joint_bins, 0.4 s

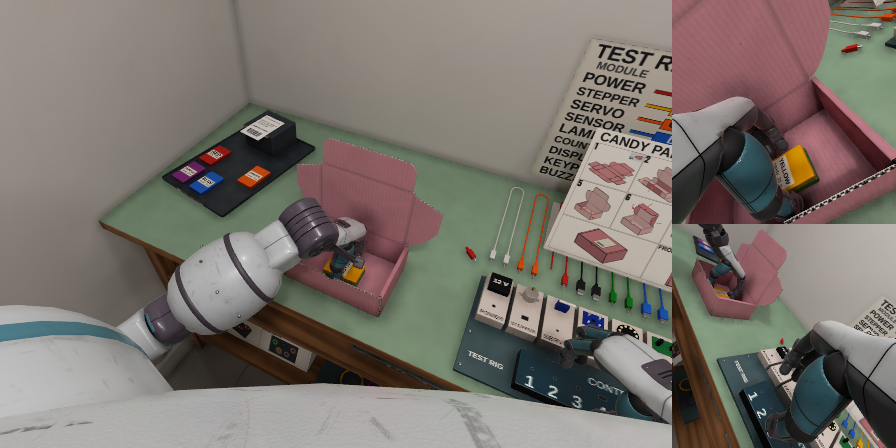R joints 62 55 -51 127 56 -54 8, 599 -90 965, 17 13 -98, 58 79 21, 60, tips 21 18 153, 30 98 155, 5 98 154. L joints 21 38 -2 120 21 -80 33, 604 386 833, 0 0 -100, -97 -25 0, 64, tips 21 -14 153, 30 -99 155, 5 -99 155. Torso joints 490. Base. Camera 167 28 1558, 51 46 -72, 68 -74 1

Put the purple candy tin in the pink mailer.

128 128 128 128 128 128 128 129 128 128 128 128 128 128 128 128 128 133 131 131 134 133 117 129 137 128 126 128 128 129 128 128 128 128 128 128 128 128
